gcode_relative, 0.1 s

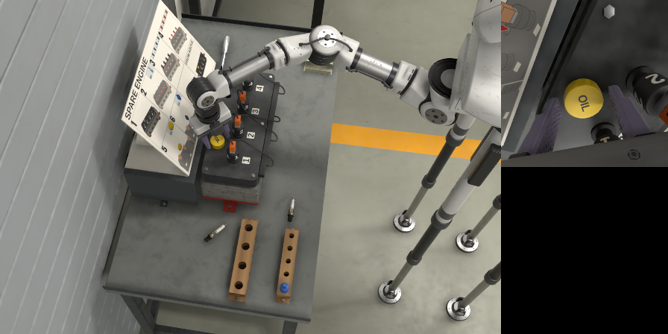R 830 206 185, -13 -1 -99, -66 -74 10, 54. Base. Camera 463 1059 1681, 14 -46 -87, -96 -29 0

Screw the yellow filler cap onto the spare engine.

G91 G1 X0.2 Y-0.4 Z-0.1 A1.6 B0.0 C10.8 S54.1
